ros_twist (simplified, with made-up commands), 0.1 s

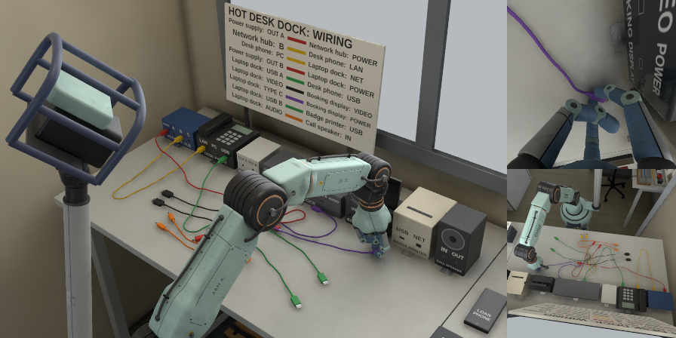R 594 -118 15, 4 -4 -100, 68 -73 6, 23, tips 0 28 102, 10 8 145, -14 10 146. Base. Camera -501 -759 1179, 59 56 -58, 65 -76 -7

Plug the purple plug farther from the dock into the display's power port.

twist: {linear: {x: -0.045, y: 0.012, z: 0.044}, angular: {x: 0.00, y: 0.00, z: 0.04}}
gripper: {position: 0.008}
thumb: {thumb_x: 0.000, thumb_y: 0.000, thumb_z: 0.000}
index: {index_x: 0.000, index_y: 0.000, index_z: 0.000}
middle: {middle_x: 0.000, middle_y: 0.000, middle_z: 0.000}
cmd_vel: {linear: {x: 0.000, y: 0.000}, angular: {z: 0.00}}
